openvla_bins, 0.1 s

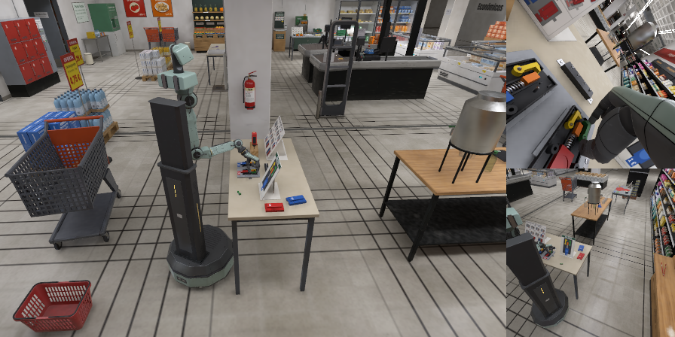R 5 19 2332, 3 97 23, 100 -4 6, 22, tips 19 28 148, 20 85 150, 8 54 76, -13 51 67. Base. Camera 2133, 0 -85 -52

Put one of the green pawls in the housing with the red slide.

128 128 128 128 128 128 14 128 128 128 128 128 128 128 128 128 128 128 128 128 128 128
